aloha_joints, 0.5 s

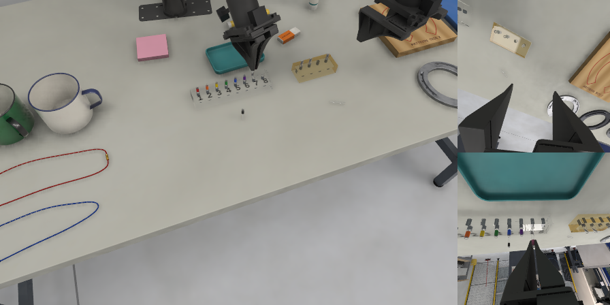R joints 28 -7 130 19 91 1, 360 -142 62, 54 28 -79, -46 89 0, 5. L joints 27 22 75 79 91 53, 366 108 129, 6 -1 -100, -44 90 -3, 75. Camera 895 -267 607, -51 6 -86, 15 99 -1
[0.474, 0.392, 1.316, 1.376, 1.594, 0.933, 1.00, 0.490, -0.120, 2.275, 0.332, 1.583, 0.009, 0.07]

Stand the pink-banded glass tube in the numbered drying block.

[0.473, 0.392, 1.316, 1.376, 1.594, 0.933, 1.00, 0.490, -0.118, 2.275, 0.327, 1.583, 0.034, 0.03]
